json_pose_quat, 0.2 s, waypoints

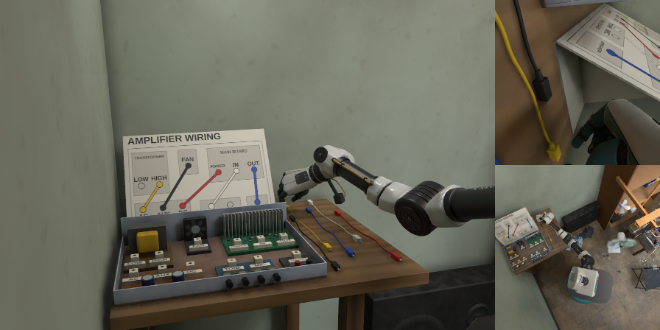R 715 -600 39, 50 -55 -67, 74 67 0, 10, tips 15 29 125, 15 65 125, 6 44 75, -10 40 67, -22 39 60. Base. Camera 212 558 440, 48 -85 -22, -87 -49 -2
{"arm": {"position": [0.715, -0.600, 0.039], "rotation": [0.375, 0.368, 0.835, -0.164], "gripper": 0.010, "thumb": [0.015, 0.029, 0.125], "index": [0.015, 0.065, 0.125], "middle": [0.006, 0.044, 0.075], "ring": [-0.010, 0.040, 0.067], "little": [-0.022, 0.039, 0.060]}, "base": [0.000, 0.000, 0.000]}

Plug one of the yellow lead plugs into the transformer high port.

{"arm": {"position": [0.722, -0.604, 0.021], "rotation": [0.374, 0.372, 0.833, -0.166], "gripper": 0.011, "thumb": [0.014, 0.029, 0.125]}}
